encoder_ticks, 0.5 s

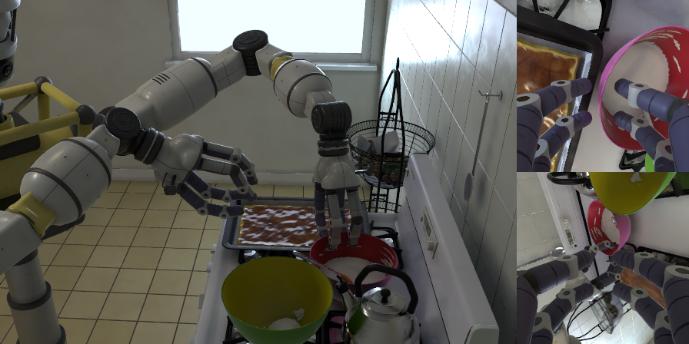R joints 94 -10 -74 102 49 -73 -106, 532 430 305, 49 68 -54, -50 -29 -81, 33, tips 30 -29 235, 29 30 234, -29 29 235, -29 -29 234. L joints -5 108 2 107 -70 63 -12, 630 687 105, 30 -16 -94, 84 -43 34, 35, tips 29 30 235, 29 -30 234, -29 -30 234, -29 31 234. Torso joints 607. Camera 1507 -308 1038, -68 55 -48, 63 77 -1
3120,1935,1210,3207,2603,1212,843,33,30,-29,235,29,30,234,-29,29,235,-29,-29,234,1996,3276,2071,3263,1256,2761,1914,35,29,30,235,29,-30,234,-29,-30,234,-29,31,234,607

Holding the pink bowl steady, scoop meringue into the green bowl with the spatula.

3120,1934,1210,3207,2603,1212,843,34,30,-30,235,29,30,235,-29,29,235,-29,-29,235,2031,3276,2058,3262,1264,2784,1910,34,30,30,235,29,-30,234,-29,-30,234,-29,29,234,607
